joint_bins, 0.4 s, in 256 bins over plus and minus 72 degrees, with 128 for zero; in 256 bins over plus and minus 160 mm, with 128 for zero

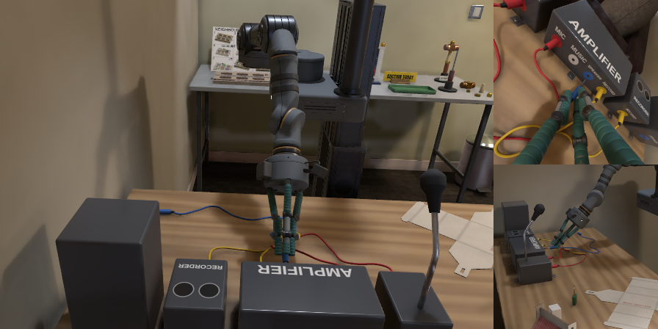R joints 10 -111 72 77 35 -17 72, 137 609 64, 0 70 -71, 1 71 70, 16. Torso joints 781. Base. Camera 234 1310 588, -1 -91 -43, -100 -1 5

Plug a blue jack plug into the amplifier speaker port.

125 131 130 125 129 129 127 1 128 128 128 128
